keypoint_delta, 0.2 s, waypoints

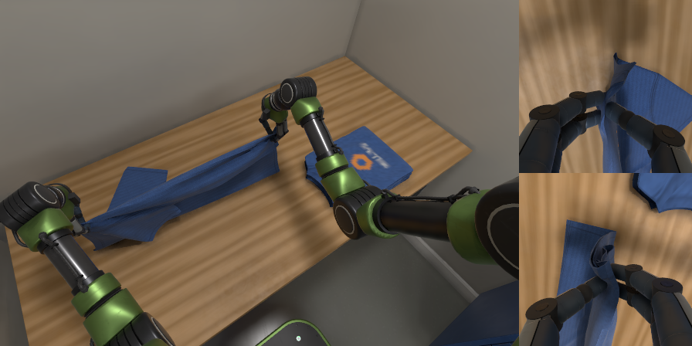R 61 732 661, -1 100 1, 73 1 -69, 0, tips 0 -6 141, 12 10 145, -12 11 145. L -451 731 329, -1 100 0, -37 0 93, 0, tips 0 7 142, 12 -9 145, -12 -8 144. Base. Camera 1769, 2 82 57, 100 -3 0

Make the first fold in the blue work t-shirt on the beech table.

R509510487499500503499500503t500519490i500480491m500479490 L513508482497501503497501503t500478487i500520491m500516492 B500500500
